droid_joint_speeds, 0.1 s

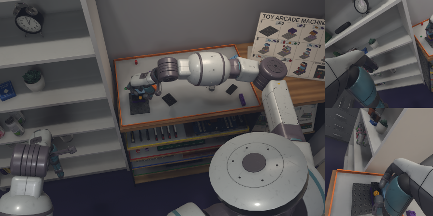R joints 126 33 -81 104 70 -65 34, 784 49 76, 4 2 -100, 77 63 5, 11, tips 24 36 134, 26 79 135, 9 55 92. L joints 52 92 22 120 91 -90 31, 561 472 275, 0 0 -100, -100 0 0, 119, tips 21 14 152, 30 -130 154, 6 -130 154. Torso joints 268. Camera 28 340 1183, 49 -26 -83, -47 -88 0

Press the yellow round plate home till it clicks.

[0.11, -0.06, -0.05, -0.13, 0.34, -0.23, -0.11, 0.93, 0.000, 0.000, 0.000, 0.000, 0.000, 0.000, 0.000, 0.000, 0.000, 0.00, 0.02, 0.00, 0.00, 0.01, 0.01, 0.01, 0.00, 0.000, 0.000, 0.000, 0.000, 0.000, 0.000, 0.000, 0.000, 0.000, -0.001]
